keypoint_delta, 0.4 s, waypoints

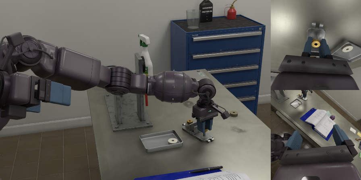R -189 300 656, 65 48 58, 76 -38 -53, 94. L 254 747 1292, 0 100 0, -87 0 -49, 25. Camera 800, -2 40 92, 100 4 0

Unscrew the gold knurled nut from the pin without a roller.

R500500500500500499499500499 L500500499512499469487499533
